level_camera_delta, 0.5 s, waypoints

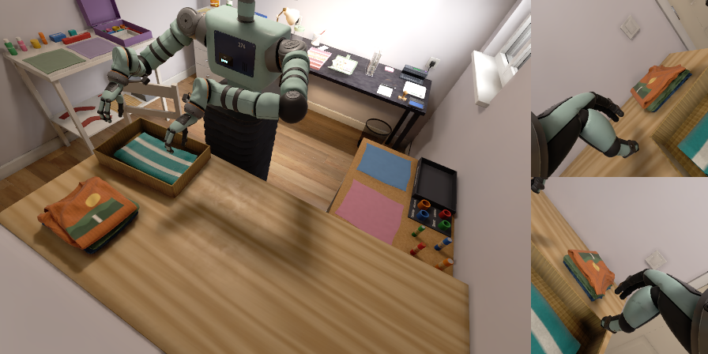R -465 589 740, -8 97 -25, -30 -26 -92, 42, tips 12 12 105, 18 67 106, 4 67 105. L -223 588 618, -13 96 -23, 51 26 82, 45, tips 13 -10 104, 18 -68 106, 4 -68 105. Base. Camera 794, 9 75 66, 99 -12 0

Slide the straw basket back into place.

R522455520509498498518t500491500i500508500m500509500 L557454495508509495518t500509500i500492500m500491500 B500500500
